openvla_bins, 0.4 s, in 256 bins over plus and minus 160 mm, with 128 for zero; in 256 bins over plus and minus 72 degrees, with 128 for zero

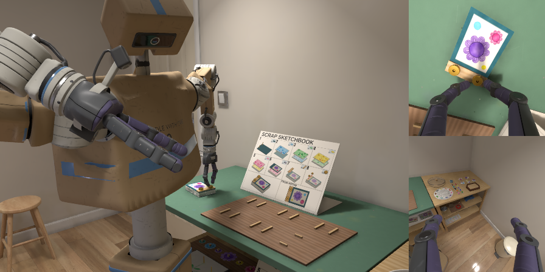R -38 25 462, 86 50 4, 1 6 -100, 126, tips 0 -74 146, 0 74 147. L 28 215 1643, 3 98 20, 49 -19 85, 25, tips 0 21 146, 0 -21 147. Base. Camera 597, -3 -98 -20

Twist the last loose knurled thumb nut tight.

128 128 128 128 128 128 255 128 128 128 128 128 128 128 130 129 128 125 128 51 128 128 128 128 128 128 128 128 128
